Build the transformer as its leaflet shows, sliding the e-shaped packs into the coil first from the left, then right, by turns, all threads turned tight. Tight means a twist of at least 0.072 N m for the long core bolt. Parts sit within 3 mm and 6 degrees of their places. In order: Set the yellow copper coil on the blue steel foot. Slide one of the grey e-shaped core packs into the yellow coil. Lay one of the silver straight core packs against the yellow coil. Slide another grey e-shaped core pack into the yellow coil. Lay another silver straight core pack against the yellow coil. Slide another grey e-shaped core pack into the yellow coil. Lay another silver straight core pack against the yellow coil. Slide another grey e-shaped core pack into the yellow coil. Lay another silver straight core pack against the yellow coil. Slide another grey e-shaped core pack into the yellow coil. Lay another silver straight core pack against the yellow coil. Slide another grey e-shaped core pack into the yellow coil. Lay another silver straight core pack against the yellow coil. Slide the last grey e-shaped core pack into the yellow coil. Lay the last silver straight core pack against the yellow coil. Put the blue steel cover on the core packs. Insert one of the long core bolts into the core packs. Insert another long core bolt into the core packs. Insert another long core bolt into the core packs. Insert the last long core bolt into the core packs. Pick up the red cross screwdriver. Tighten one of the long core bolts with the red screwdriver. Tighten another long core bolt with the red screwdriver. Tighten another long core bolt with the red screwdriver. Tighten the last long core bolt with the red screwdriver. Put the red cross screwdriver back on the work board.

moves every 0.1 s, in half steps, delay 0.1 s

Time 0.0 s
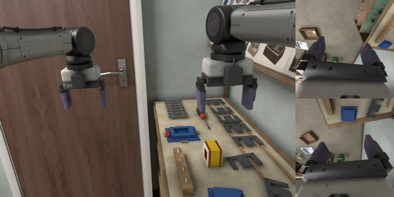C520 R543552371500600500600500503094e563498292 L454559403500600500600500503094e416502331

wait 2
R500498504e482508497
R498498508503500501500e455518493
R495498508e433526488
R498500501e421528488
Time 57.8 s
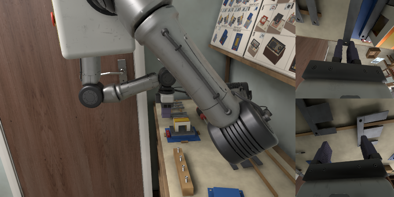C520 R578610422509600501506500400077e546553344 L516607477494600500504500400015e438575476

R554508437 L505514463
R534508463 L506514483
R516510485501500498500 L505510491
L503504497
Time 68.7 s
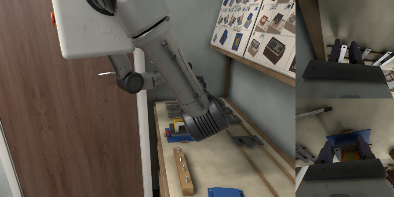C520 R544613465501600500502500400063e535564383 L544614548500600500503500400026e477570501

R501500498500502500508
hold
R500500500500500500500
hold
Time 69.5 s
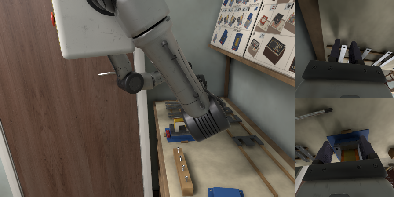C520 R545610464501600500502500400071e537563382 L544614548500600500503500400026e477570501

R571484451e539480456
R585500435
R593510429
R589514430499498502500
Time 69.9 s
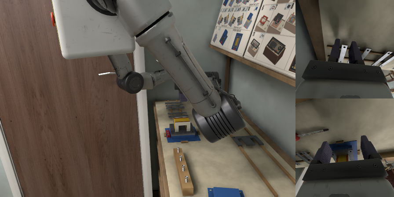C520 R560608453501600500502500400077e544559372 L544614548500600500503500400026e477570501

R582518436
R571522444
R544522465
R518518485
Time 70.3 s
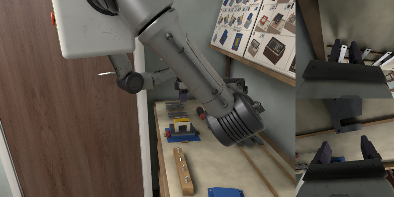C520 R577612440500600500503500400077e547556364 L544614547500600500503500400026e477570501

R503512497
hold
hold
hold
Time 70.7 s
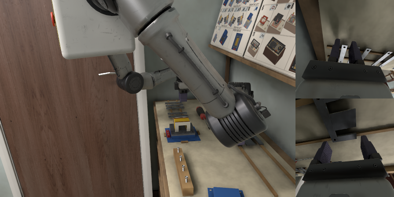C520 R578614439500600500503500400077e547556364 L544614548500600500503500400026e477570501

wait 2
L498508499
L499514497
L499518497
L501514498
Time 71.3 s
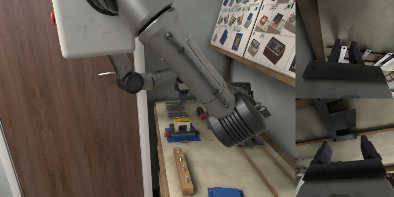C520 R578614439500600500503500400077e547556364 L544616547500600500503500400026e477570501

L500508500
hold
hold
L500500500500500500474
hold
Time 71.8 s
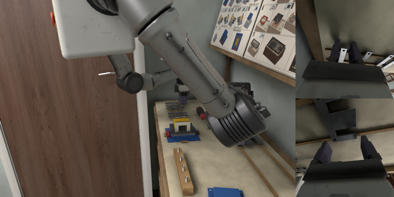C520 R578614439500600500503500400077e547556364 L544618547500600500503500400026e477570501

hold
hold
hold
hold
hold
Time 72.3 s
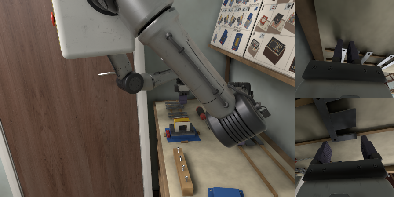C520 R578614439500600500503500400077e547556364 L544618547500600500503500400015e477570501

hold
R502498488 L500496500
R501498468 L499490497
R502498439 L501476485
R502496411e496488416 L501462468
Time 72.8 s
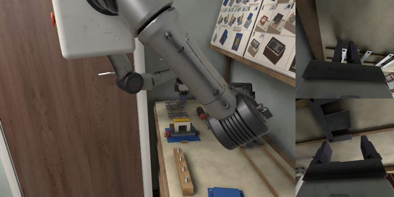C520 R578613433500600500503500400077e547556358 L544615546500600500504500400015e476570500

R503494408 L502456446501500498500
R502496422 L503458420
R500498453 L503464403
L503470397501500498500e490510426
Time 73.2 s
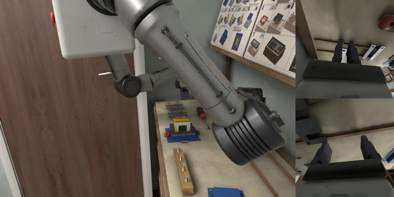C520 R578612417500600500503500400077e545553344 L545606531501600501504501400015e474573491

R501500498 L505476396499500497500
L506478394
R500500500 L504478393500500500500
L505478391501500498500
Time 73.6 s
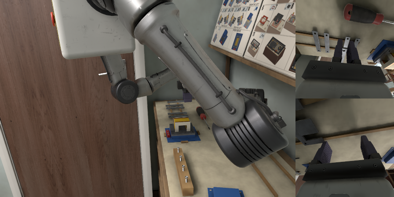C520 R578612417500600500503500400077e545553343 L546601509503600501504501400015e472574475

L504478393499500497500e483500445
R500500500 L504478393499500497500e481500464
L503478395e481502483
L502478393499502497500e484502490
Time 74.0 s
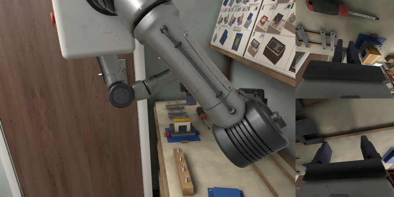C520 R578612417500600500503500400077e545553343 L546597486504600501504501400015e468574467

L505482391e489502502
L505488391499500497500e496500501
L502494416e500500500
L500498458
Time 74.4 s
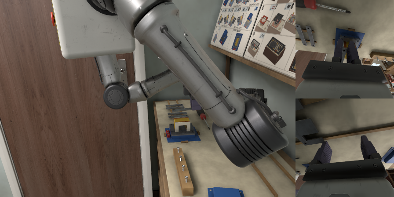C520 R578612417500600500503500400077e545553343 L547594465506600501504501400015e467574466

hold
hold
hold
hold
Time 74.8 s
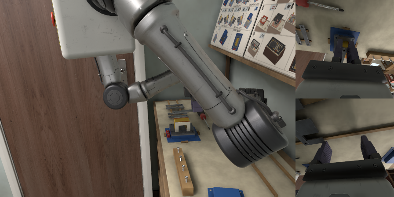C520 R578612417500600500503500400077e545553343 L547594464506600500503500400015e467574466

L500500500
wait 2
L502512465e500500500
L503528433e497500497
R499502497 L499550436501500498500e489500494
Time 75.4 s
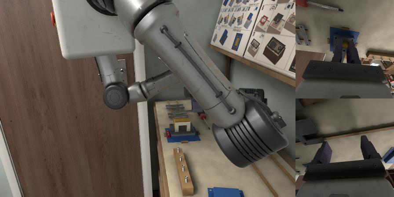C520 R578612417500600500503500400077e545553343 L547595459506600501503500400015e467574466

L496562463
L493556489
L492542504
R502498501 L495524509
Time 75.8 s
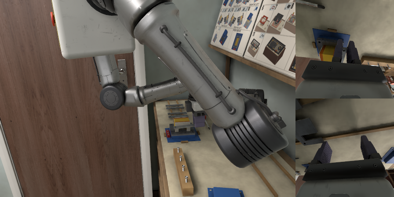C520 R578613417500600500503500400077e545553343 L546607452507600501504501400015e463574466

L495514509
hold
hold
hold
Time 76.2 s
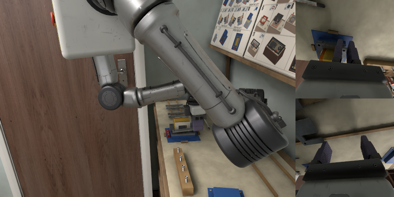C520 R578612417500600500503500400077e545553343 L546609454507600501504500400015e462574467

L495500502
L490502503
L492506504
L497508501500500500510
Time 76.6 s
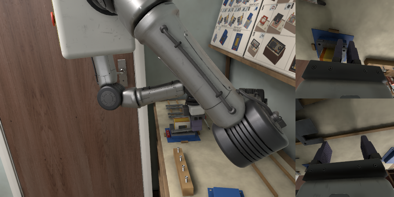C520 R578613417500600500503500400077e545553343 L544610454507600501504500400015e461575467

L500506500500500500507
hold
hold
hold
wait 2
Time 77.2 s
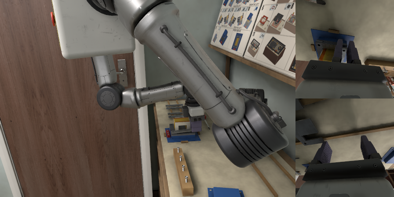C520 R578612417500600500503500400077e545553343 L544611454507600501503500400015e461575467

hold
L502498501
L504490501
L511480506500500500540
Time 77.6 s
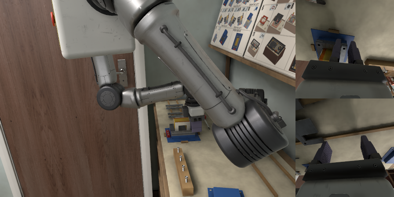C520 R578613417500600500503500400077e545553343 L544610454507600501504500400022e461575467

L523468525499500502540
L537462551499500502540
L546472580499500502540
L548490598501500504540
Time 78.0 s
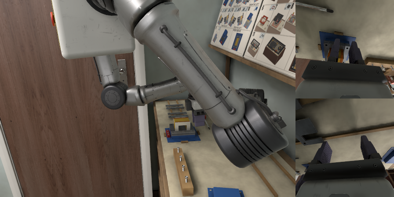C520 R578612417500600500503500400077e545553343 L550604462506600500504500400036e469574472

L550502605501500504536
L552506605
L552510604499500502500
L552514604501500504500
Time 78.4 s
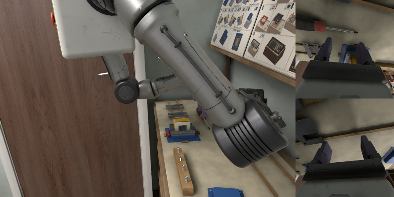C520 R578612417500600500503500400077e545553343 L561604483504600500504500400072e480571484

L552518604
L549522600501500503500
L544528592499500502500
L538530577499500502500
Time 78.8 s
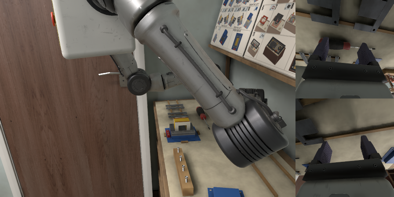C520 R578612417500600500503500400077e545553343 L571609505501600500503500400076e491565495

L525528549
L512520521
L501512504
hold
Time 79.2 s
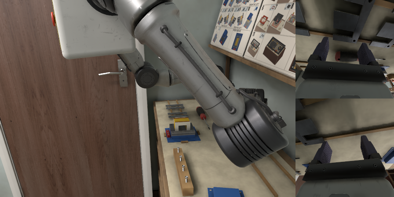C520 R578612417500600500503500400077e545553343 L576614514500600500503500400076e495562499

hold
hold
L501506498500502500500
L499512497
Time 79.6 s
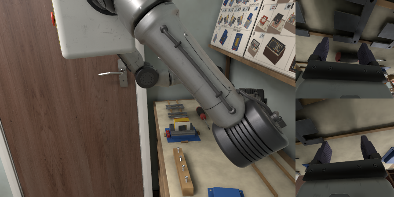C520 R578612417500600500503500400077e545553343 L576614514500600500503500400076e495562499

L499514497
L500516500
L500514500
L500510500
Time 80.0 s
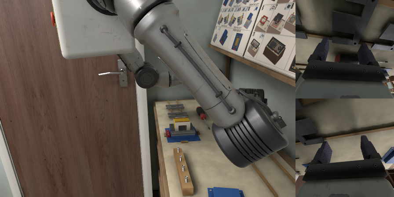C520 R578612417500600500503500400077e545553343 L576617513500600500503500400076e496562499

hold
hold
L500502500500500500460
L500502500500500500460
L500502500500500500460
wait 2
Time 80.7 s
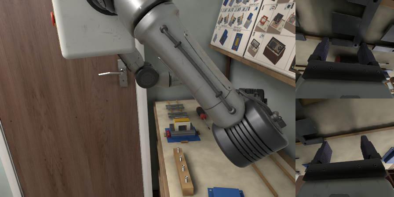C520 R578613417500600500503500400077e545553343 L576618513500600500503500400073e496562499

L501502498500500500460
L501502498500500500490
L501502498500500500490
L499498497500500500490
L499494497
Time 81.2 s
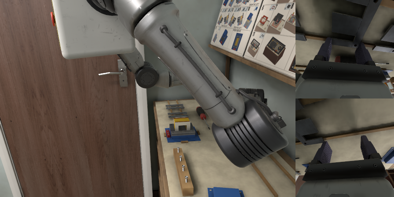C520 R578613417500600500503500400077e545553343 L576618514500600500503500400063e495562499

L496482494
L491468488
L482460474
L470454458
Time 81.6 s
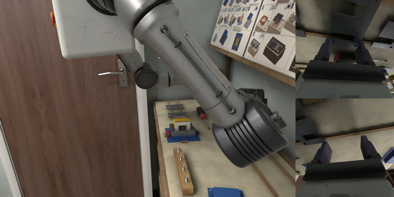C520 R578612417500600500503500400077e545553343 L574613512500600500503500400063e492564498

L461454444
L451458434
L447464428
L445470423
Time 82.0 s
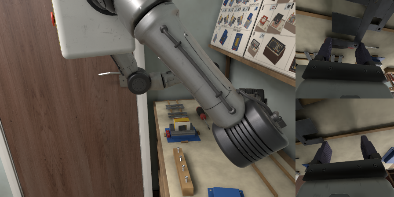C520 R578612417500600500503500400077e545553343 L565604500501600500503500400063e483570491

L443474422
L441478422
L441480422
L443484422
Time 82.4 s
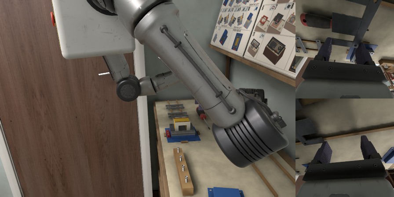C520 R578612417500600500503500400077e545553343 L553599483500600500503500400063e472573482

L443488420
L441492420
L441494420
L441498420
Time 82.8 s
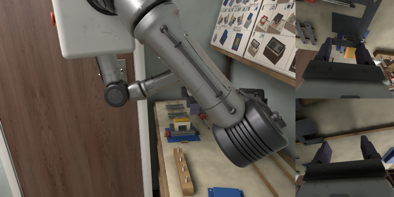C520 R578612417500600500503500400077e545553343 L541596467500600500503500400063e462575473

L441502422
L443504422
L446512426
L449526433
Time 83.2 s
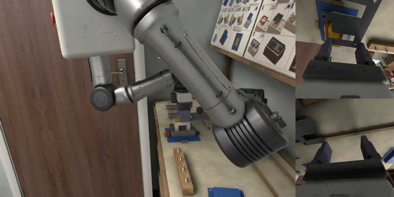C520 R578613417500600500503500400077e545553343 L529597450500600500503500400063e450575464

L457540449
L466548465
L478546484
L487536500500500500500
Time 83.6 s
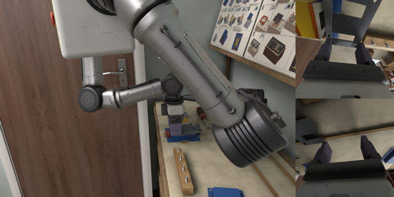C520 R578613417500600500503500400077e545553343 L520606440500600500503500400063e442574462

L494522511
L498512512
hold
L501500503
